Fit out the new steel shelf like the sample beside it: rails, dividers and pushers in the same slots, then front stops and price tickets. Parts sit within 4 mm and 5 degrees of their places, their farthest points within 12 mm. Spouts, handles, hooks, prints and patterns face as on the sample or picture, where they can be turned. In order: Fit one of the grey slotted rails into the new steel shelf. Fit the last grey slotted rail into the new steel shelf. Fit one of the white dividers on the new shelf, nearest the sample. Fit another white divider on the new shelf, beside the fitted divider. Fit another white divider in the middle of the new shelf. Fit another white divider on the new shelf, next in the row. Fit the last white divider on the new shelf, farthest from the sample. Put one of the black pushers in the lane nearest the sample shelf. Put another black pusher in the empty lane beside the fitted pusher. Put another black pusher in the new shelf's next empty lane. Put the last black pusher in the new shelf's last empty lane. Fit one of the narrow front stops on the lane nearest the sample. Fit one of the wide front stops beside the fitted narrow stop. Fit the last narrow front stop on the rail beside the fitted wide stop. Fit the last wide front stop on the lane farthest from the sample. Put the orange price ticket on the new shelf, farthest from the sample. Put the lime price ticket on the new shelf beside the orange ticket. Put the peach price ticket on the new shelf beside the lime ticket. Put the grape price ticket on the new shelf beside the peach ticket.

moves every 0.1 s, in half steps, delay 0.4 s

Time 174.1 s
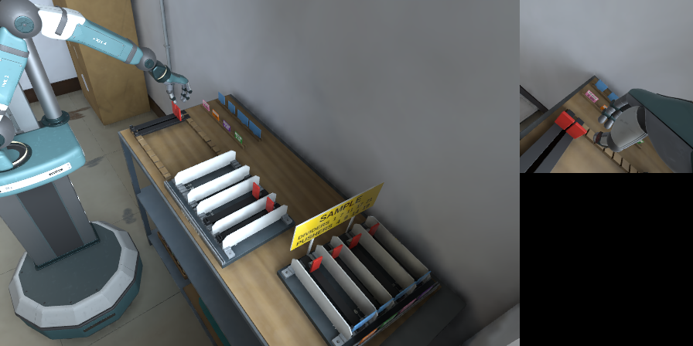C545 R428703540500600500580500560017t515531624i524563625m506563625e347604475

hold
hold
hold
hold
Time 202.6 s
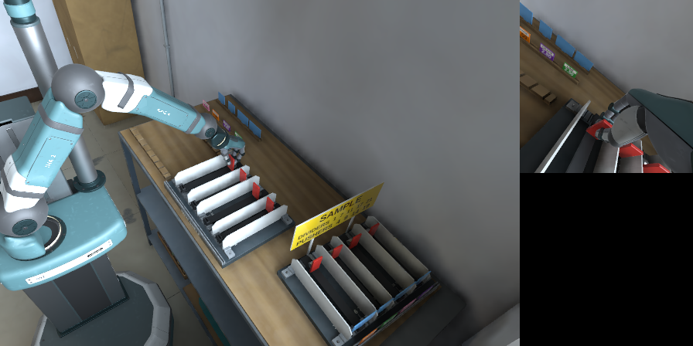C545 R485714468495600502584503554001t515538624i524553625m507554626e408608406

Rt503518494i498492497
hold
hold
R497508500t502509497i499496498m499496498
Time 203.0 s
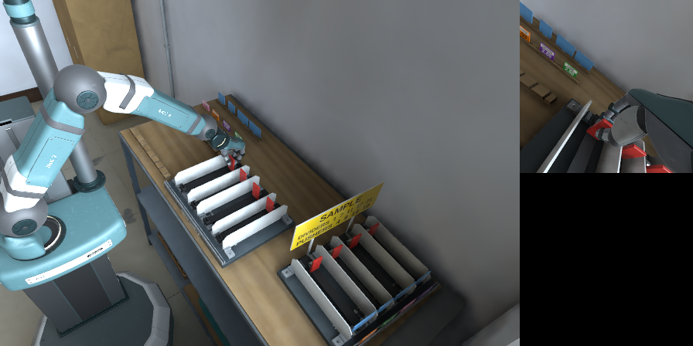C545 R485715469496600503584502554001t515538624i524553625m507554625e408609407

R500504500t500500499i500499500m500499500
R500502500t500498500i500502500m500502500
R500494500t500496500i500504500m500504500
R500464500t500493500i501510500m500509499
R497432497i500508500
R475430483t500497500i499505500m499504500
R452450464i499501500
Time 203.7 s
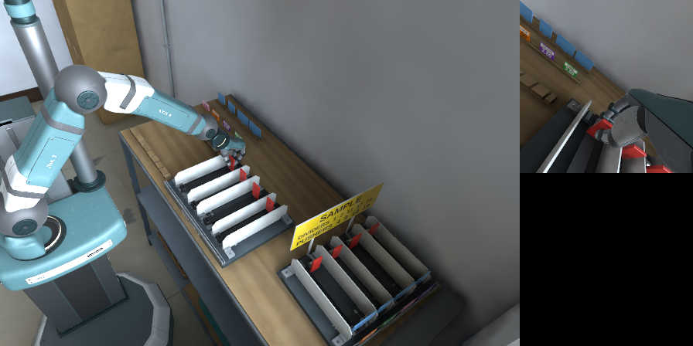C545 R485715469495600502584503554004t515536624i524555626m507556626e408609407

R428482446
R415506436
R409522431
R411528433
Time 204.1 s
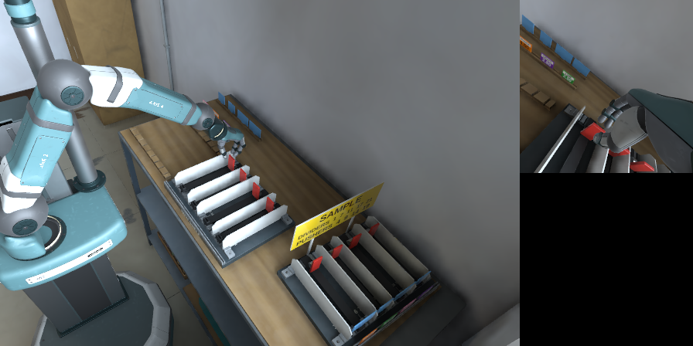C545 R480703465495600503584502554018t515530624i524563626m507563625e400602401

R420542440497496497500
R434558451497490495500
R461566471495490493500
R486560491497492495500
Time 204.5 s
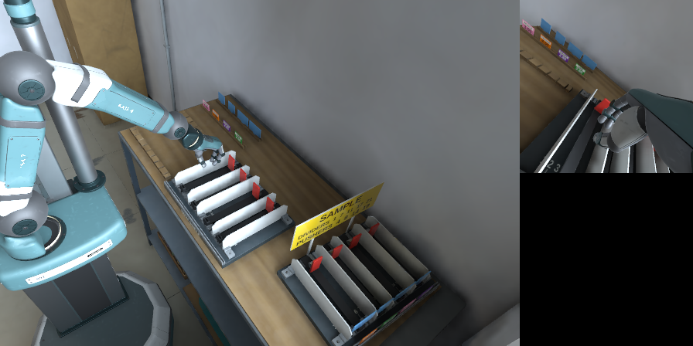C545 R462706452496600503584502554018t515530624i524563626m506563625e388595392

R500550500
R500538500
R497526497t501500500
R498526499i500499500
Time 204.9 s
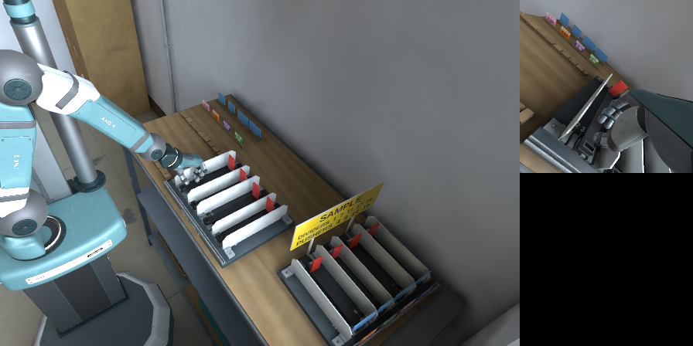C545 R453718445500600501581500559018t515530624i524563626m506563625e389595393

Rt502502500i500496499m500498499
Rt502509498i499494498m500496498
Rt503514496i499491497m500493497
Rt503513496
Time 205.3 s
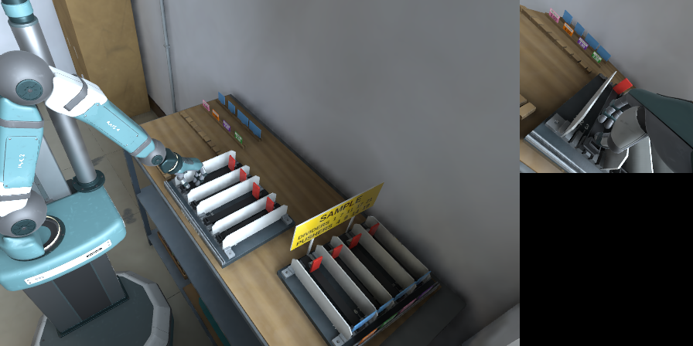C545 R453720445501600501580499559017t514531623i524564626m506563625e391596394

R503524500
R498524496t501503500
R497528495t500499501i500502502m500501501
R497530495t500496502i500503502m500502502
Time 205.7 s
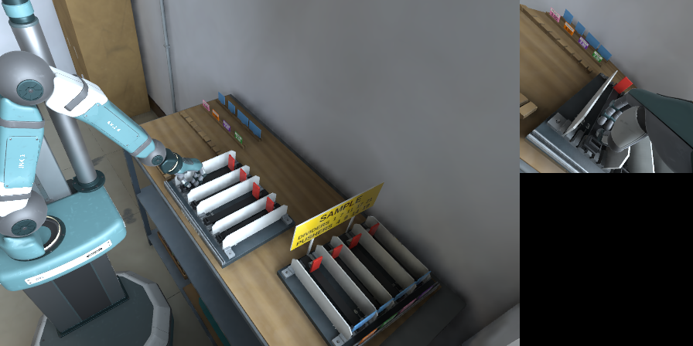C545 R453720445500600501580499560002t515541621i523557623m506558623e391596394

Rt500494503i500504502m500503502
R498530493t500492504i501505503m500504503
Rt500491504i501506503m500505503
Rt499490504
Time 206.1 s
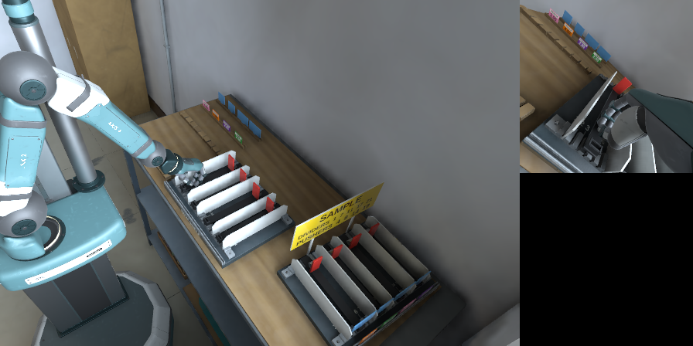C545 R453721446502600502580497560000t516545620i523554622m506555622e392597395

Rt499489504i501507503m500506503
Rt499488504
R498536493
R498540493
Rt499488504i501508503
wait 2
R498532493t499487504
R499524494
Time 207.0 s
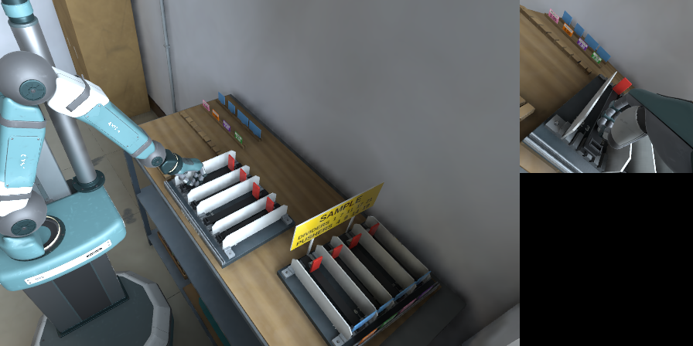C545 R453721446502600502580497559000t516545620i522554622m506556622e392597395

R501516493
R501510493
R502510494496500502500
R503510493
Rt499492503
R502514494
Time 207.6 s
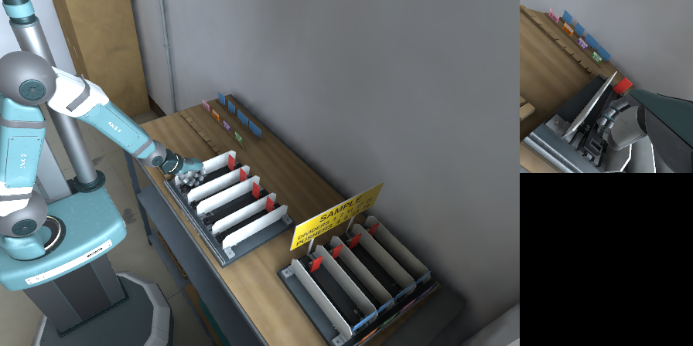C545 R453721446501600501580498559000t516542620i523555623m506557623e391597394

R501518496
R500522497
hold
hold
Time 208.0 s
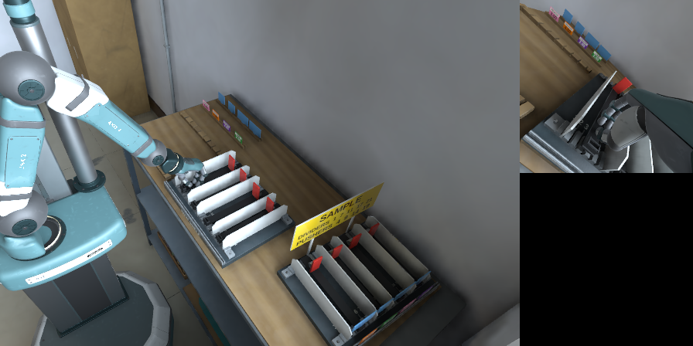C545 R454720445501600500580499560005t517539622i523558624m506560625e391596394

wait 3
R500516497
R501510498
R501506498
R503504497
R502502494
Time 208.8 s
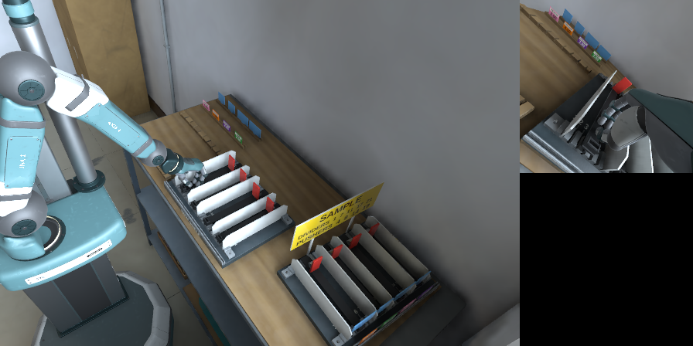C545 R454720445501600500580499560006t517539622i523559624m506561625e391597394

R502504494
R502504494
R504506495
R504508495
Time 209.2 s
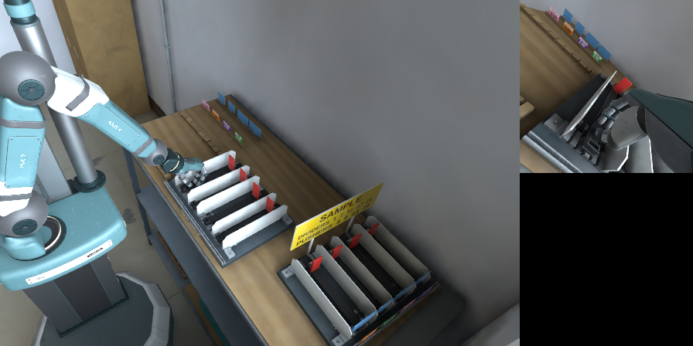C545 R454720445500600500580500560009t517538623i523561625m506562625e391596394

R501510496
R500514497
R498516499
hold
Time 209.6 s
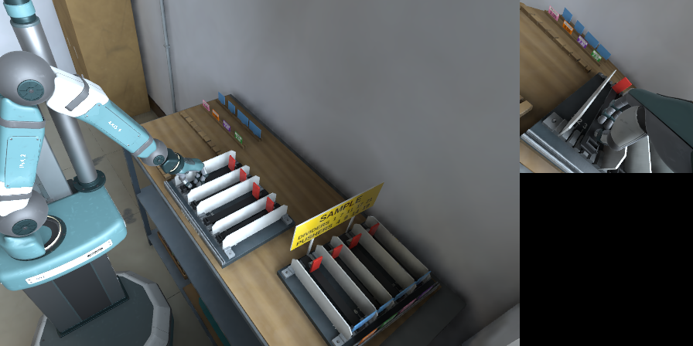C545 R454720444501600500580500560011t517536623i523561625m506562625e391596394

R498516499
hold
hold
R498494499
R493474499t499495501i501502500m500502500
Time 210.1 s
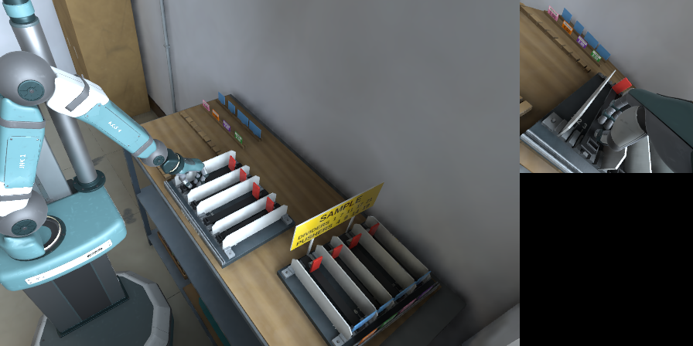C545 R454720444501600500580499559011t516536623i523561625m506562625e391596394

R476468491t499495501i500503500m500503500
R458480482502500501500t500495500i500503500m500504500
R463508483
R481528492t500498500
R493526497i500501500
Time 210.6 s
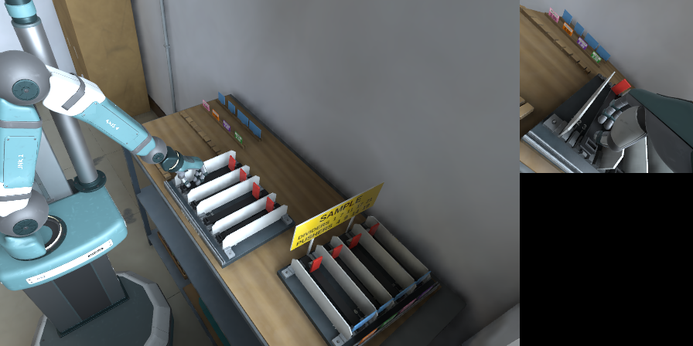C545 R452716444500600500580500560017t515531624i524563625m506563625e387595391

hold
hold
hold
hold
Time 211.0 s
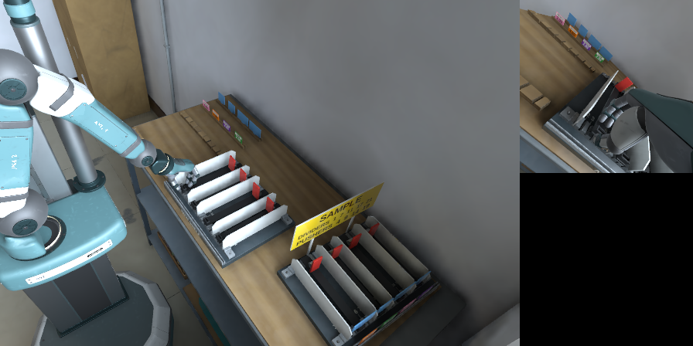C545 R447719442499600500580500560023t515528624i524565625m506566625e385594390

hold
R501500498t500505500i500496500m500495500
hold
R501500498t500505500i500496500m500495500
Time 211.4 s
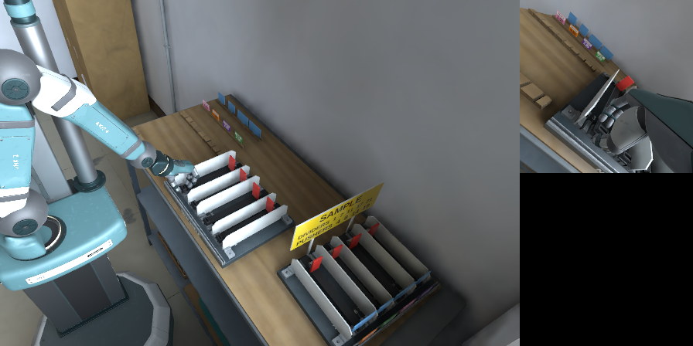C545 R447719441499600500580500560023t515528624i524566625m506566625e386594391

Rt500504500i500496500m500495500
Rt500504500i500496500m500495500
Rt500504500i500496500m500495500
Rt500499500i500495500m500495500
Ri500495500m500500499
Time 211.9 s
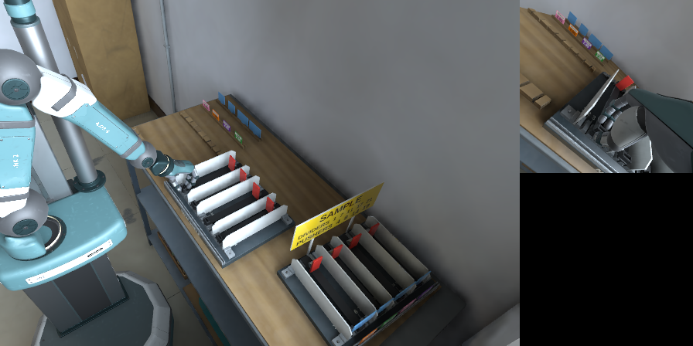C545 R447719441500600500580500560014t515532624i524562625m506561625e386594391

Rt500503499i500500499m500498499
Rt501511497i499498499m500496498
Rt501517495i499495498m500492497
Rt502520493i498492497m499490495
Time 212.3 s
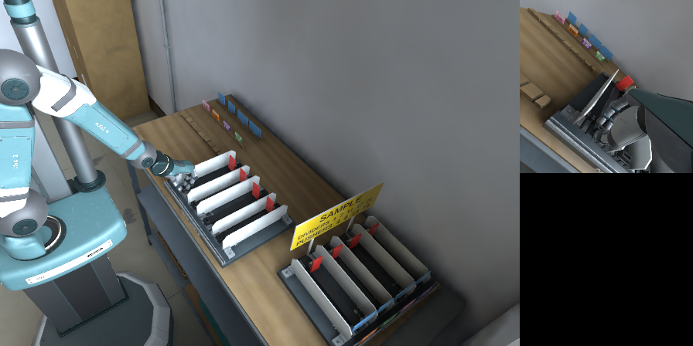C545 R447719441500600500580500560008t515534625i524558625m506557626e386594391

hold
Ri498492497
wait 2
R501498498
R503498497
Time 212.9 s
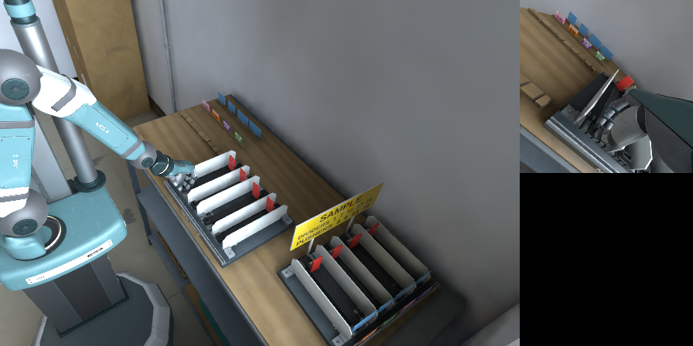C545 R447719441500600500580500560006t515536624i523556625m506556625e386594391

R503498497
R504498495
hold
hold
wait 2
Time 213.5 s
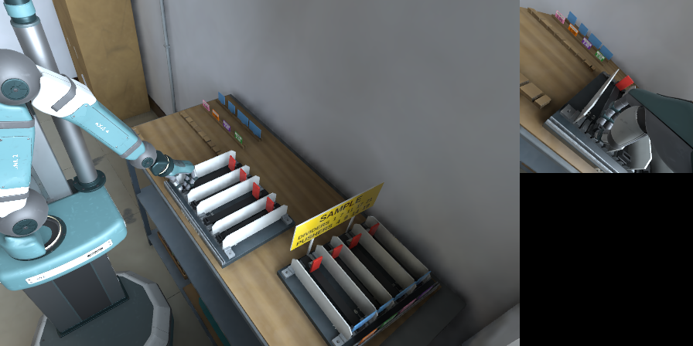C545 R447719441500600500580500560006t515536624i523556625m506556625e386594391

hold
R500502500
R500506500
R500510500
R500514500500500500500
R500514500
R500514497
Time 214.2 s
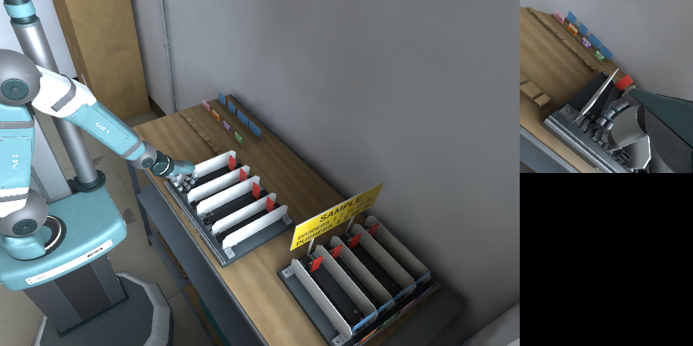C545 R447719441500600500580500560006t515536624i523556625m506556625e386594391

R500514497
R501514498
hold
R500510497
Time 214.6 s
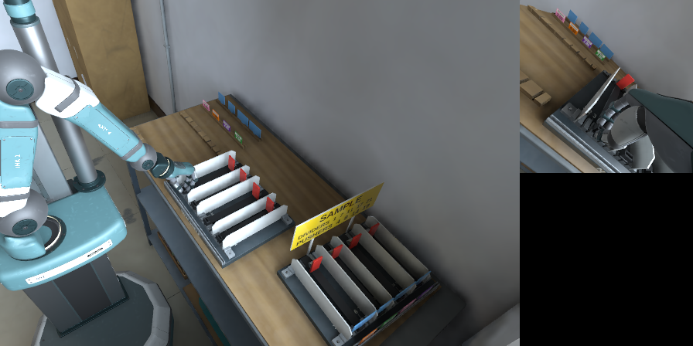C545 R447721441500600500580500560006t515535624i523556625m506556625e388595392

hold
hold
R501508498t500510497i500497499m500496498
R501504498t500499500i500499500m500499500
R500502500t500498500i500502500m500502500
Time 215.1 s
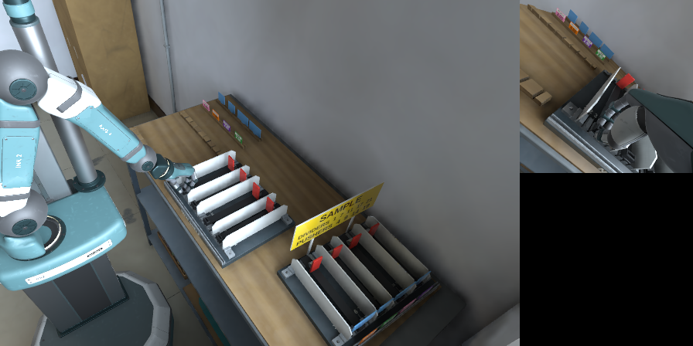C545 R447722441500600501580499560005t515535624i523556625m506556625e389595392

R500496500t500496500i500505500m500504500
R503470503t500494500i500509500m500509500
R509440508
R529422521t500498500
R551424539i501502501
R574446555m501500500
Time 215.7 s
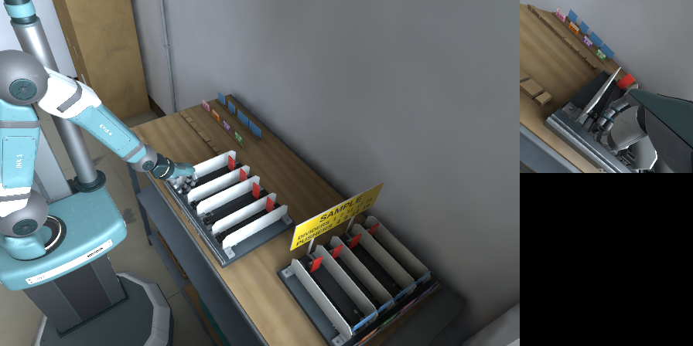C545 R447721441500600500580500560013t515531625i523559625m506559625e387595391

R585470564
R589488567
R591494569
R591496569
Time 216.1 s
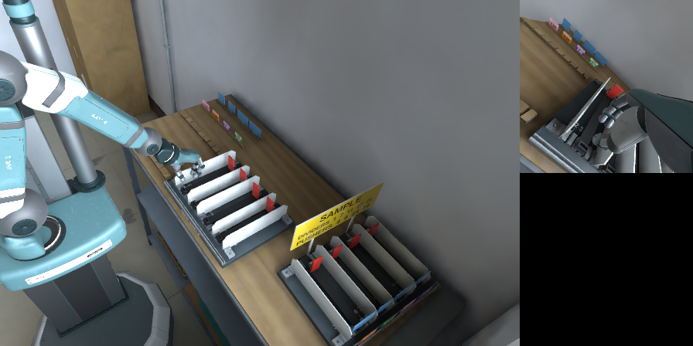C545 R453708445500600500580500560022t515528625i523565625m506565625e383593388

R593496570
R591498569503500497500
R591502569
R589510567504500495500
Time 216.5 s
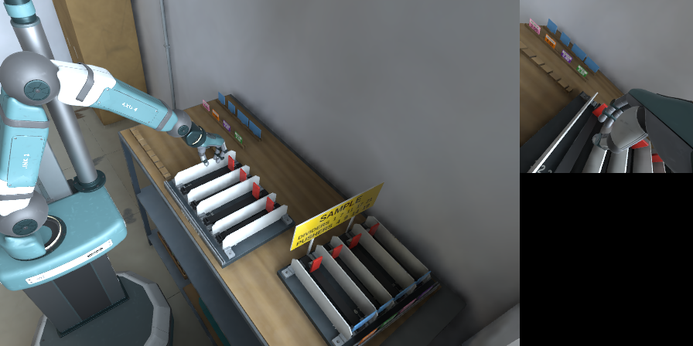C545 R471704459499600500580501560022t515528625i524565626m507565625e394598397

R589516567505500494500
R589522567506500492500
R589528567508500491500
R588532566508500491500
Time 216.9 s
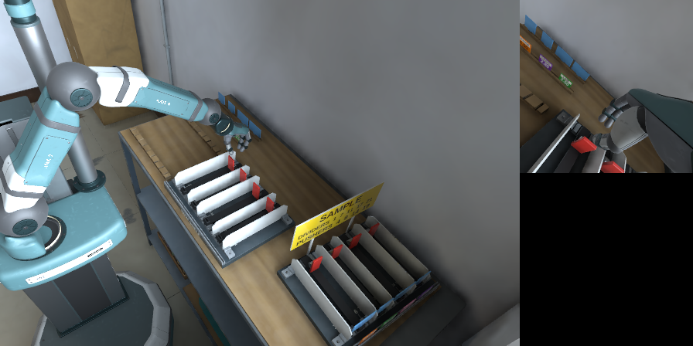C545 R493703475500600500580500560022t515528625i524565626m507565625e411612409

R585532564508500491500
R577528557508500491500
R563524546506500492500
R535514526
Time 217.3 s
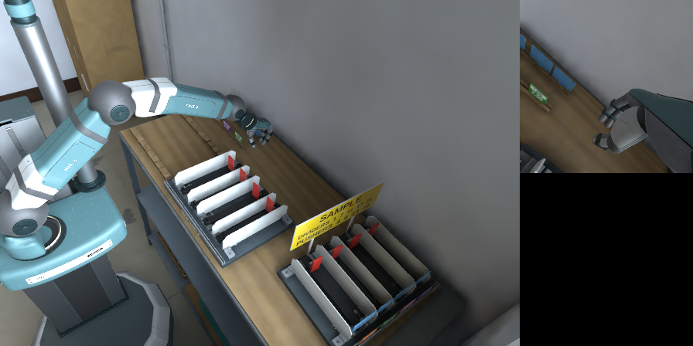C545 R509707487504600503580495560022t515528625i524565626m507565625e420625416

R514506509
R502498501
hold
hold
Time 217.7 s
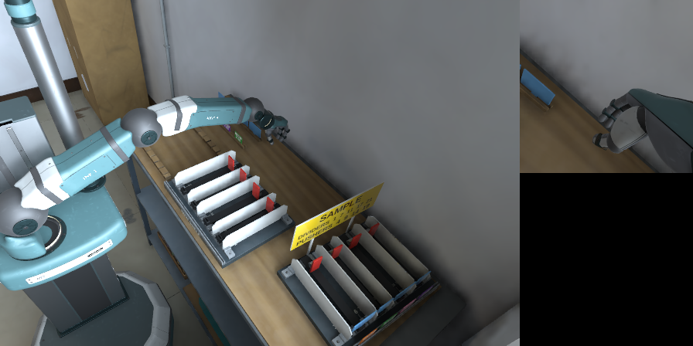C545 R526714500509599507580489559022t515528625i524565626m507565625e431652424

hold
B497500500
B490500501
B479500501
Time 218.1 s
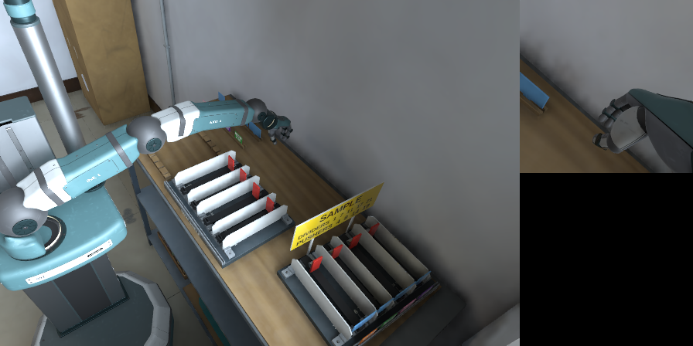C545 R527714500509599507580488559022t515528625i524565626m507565625e431653424

B467500501
B457500501
B448500501
B441500501
